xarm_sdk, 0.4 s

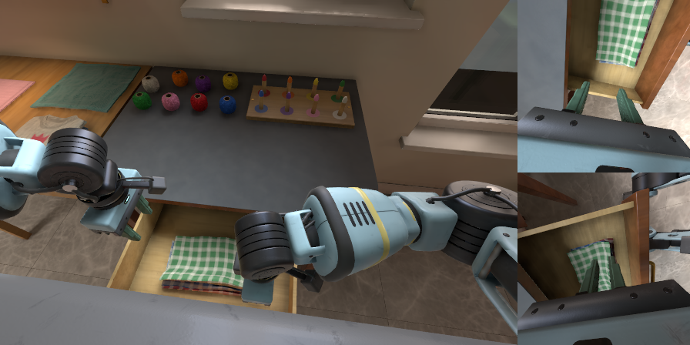R 299 18 742, 0 2 -100, -100 1 0, 18. L 366 283 795, -1 0 -100, -100 0 1, 50. Base. Head 7 54. Camera 202 9 1252, 58 7 -81, 12 -99 0
right.set_servo_cartesian([298.6, 18.2, 742.0, 179.7, 0.9, -90.7])
right.set_gripper_position(138)
left.set_servo_cartesian([365.8, 283.0, 794.7, 179.6, -0.3, -90.0])
left.set_gripper_position(385)
base.move(0.0, 0.0, 0.0)
head.move(6.8, 54.5)

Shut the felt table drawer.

right.set_servo_cartesian([297.2, 9.3, 757.2, 179.7, 0.9, -90.7])
right.set_gripper_position(107)
left.set_servo_cartesian([390.0, 302.9, 822.2, 179.5, -0.3, -90.1])
left.set_gripper_position(439)
base.move(0.0, 0.1, 0.0)
